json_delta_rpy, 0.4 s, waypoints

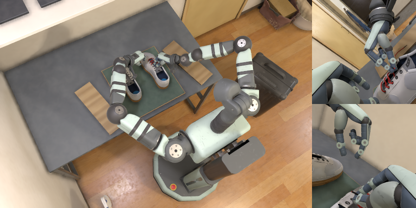R 561 -8 885, 12 50 -86, 94 21 25, 0, tips 12 36 105, 14 44 106, 5 38 54, -8 36 48. L 597 62 927, 5 -29 -96, -27 92 -29, 9, tips 13 -24 104, 13 -55 105, 5 -37 63, -8 -34 56. Base. Camera -35 455 2260, 26 -23 -94, -52 -85 6

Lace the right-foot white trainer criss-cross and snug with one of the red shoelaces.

{"right": {"position": {"x": 0.1, "y": 1.4, "z": 1.0}, "rotation": {"roll": 2.2, "pitch": -0.4, "yaw": -0.1}, "thumb": {"thumb_x": 1.2, "thumb_y": 9.3, "thumb_z": -3.3}, "index": {"index_x": 1.8, "index_y": -8.9, "index_z": -3.7}, "middle": {"middle_x": 0.0, "middle_y": 0.0, "middle_z": -0.1}, "ring": {"ring_x": 0.1, "ring_y": -0.7, "ring_z": 0.6}}, "left": {"position": {"x": 0.1, "y": 0.2, "z": 0.0}, "thumb": {"thumb_x": 0.1, "thumb_y": 0.5, "thumb_z": -0.1}, "index": {"index_x": 0.0, "index_y": -0.7, "index_z": 0.2}, "middle": {"middle_x": -0.1, "middle_y": -0.5, "middle_z": -0.4}, "ring": {"ring_x": 0.0, "ring_y": -0.3, "ring_z": -0.4}}, "base": {"forward": -0.1, "left": 0.0, "turn_left": 0.0}}
